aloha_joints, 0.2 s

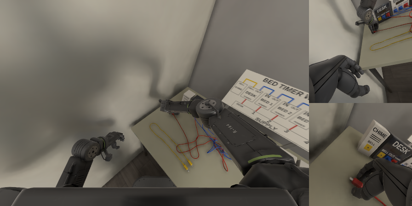R joints 69 6 -122 50 54 -66 137, 600 -142 14, 12 6 -99, 43 -90 0, 26, tips 13 20 104, 18 59 105, 4 59 105, -11 59 102, -23 61 92. L joints -28 20 2 138 30 -71 -3, 322 191 120, -4 -13 -99, -94 34 0, 28, tips 13 -19 104, 17 -60 105, 3 -59 105, -11 -60 102, -23 -62 91. Torso joints 839. Base. Head 0 50. Camera 130 1 704, 64 0 -77, 0 -100 0
[-0.490, 0.351, 0.042, 2.402, 0.528, -1.241, -0.059, 0.34, 0.013, -0.019, 0.104, 0.017, -0.060, 0.105, 0.003, -0.059, 0.105, -0.011, -0.060, 0.102, -0.023, -0.062, 0.091, 1.197, 0.111, -2.128, 0.868, 0.942, -1.153, 2.399, 0.32, 0.013, 0.020, 0.104, 0.018, 0.059, 0.105, 0.004, 0.059, 0.105, -0.011, 0.059, 0.102, -0.023, 0.061, 0.092, 0.839, 0.000, 0.000, 0.000, 0.001, 0.878]

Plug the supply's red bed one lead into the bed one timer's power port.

[-0.490, 0.351, 0.042, 2.402, 0.528, -1.241, -0.059, 0.34, 0.013, -0.019, 0.104, 0.017, -0.060, 0.105, 0.003, -0.059, 0.105, -0.011, -0.060, 0.102, -0.023, -0.062, 0.091, 1.197, 0.111, -2.128, 0.868, 0.942, -1.154, 2.399, 0.21, 0.013, 0.025, 0.105, 0.018, 0.055, 0.105, 0.004, 0.054, 0.105, -0.011, 0.054, 0.102, -0.023, 0.056, 0.092, 0.839, 0.000, 0.000, 0.000, 0.000, 0.878]
